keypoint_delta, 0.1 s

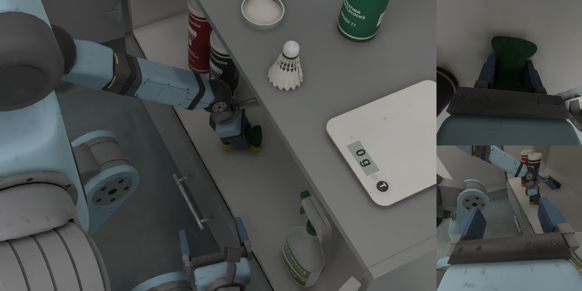R 38 1144 497, -23 7 97, 97 -7 23, 94. L 120 1396 868, 42 91 -3, -6 0 -100, 45. Camera 1421, 4 86 51, 100 -4 0

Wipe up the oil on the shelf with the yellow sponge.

R500500500 L506502497499500505498500496
